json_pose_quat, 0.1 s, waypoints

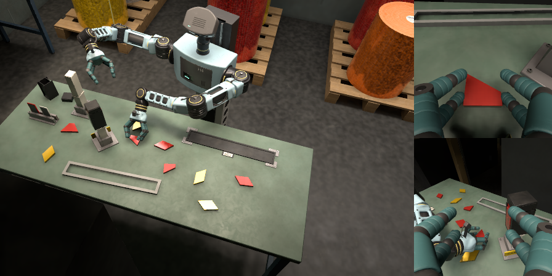R 488 -264 316, 47 82 -34, 83 -54 -13, 68, tips 19 -43 131, 19 41 132, -19 41 132, -19 -41 132. L 535 -100 30, 78 24 -57, 30 -96 0, 43, tips 19 30 131, 19 -29 130, -19 -34 131, -19 34 131. Base. Camera 1169 650 1297, -53 -28 -80, -52 85 5
{"right": {"position": [0.488, -0.264, 0.316], "rotation": [0.322, -0.735, -0.359, -0.478], "gripper": 0.068, "thumb": [0.019, -0.043, 0.131], "index": [0.019, 0.041, 0.132], "middle": [-0.019, 0.041, 0.132], "ring": [-0.019, -0.041, 0.132]}, "left": {"position": [0.535, -0.100, 0.030], "rotation": [0.069, -0.877, -0.132, -0.457], "gripper": 0.043, "thumb": [0.019, 0.030, 0.131], "index": [0.019, -0.029, 0.130], "middle": [-0.019, -0.034, 0.131], "ring": [-0.019, 0.034, 0.131]}, "base": [0.000, 0.000, 0.000]}

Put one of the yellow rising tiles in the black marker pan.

{"right": {"position": [0.493, -0.272, 0.316], "rotation": [0.321, -0.734, -0.359, -0.478], "gripper": 0.072, "thumb": [0.019, -0.045, 0.131], "index": [0.019, 0.044, 0.132], "middle": [-0.019, 0.044, 0.132], "ring": [-0.019, -0.044, 0.132]}, "left": {"position": [0.535, -0.100, 0.040], "rotation": [0.067, -0.877, -0.128, -0.458], "gripper": 0.045, "index": [0.019, -0.031, 0.130], "middle": [-0.019, -0.027, 0.131], "ring": [-0.019, 0.026, 0.131]}, "base": [0.000, -0.001, 0.000]}
